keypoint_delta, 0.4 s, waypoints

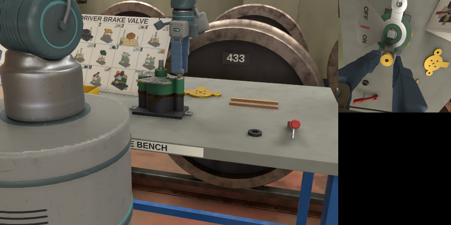R 40 260 1136, -1 100 0, 32 0 95, 35. Camera 1251, 0 33 94, 100 -1 0

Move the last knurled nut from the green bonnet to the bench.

R510500487466499539537499464
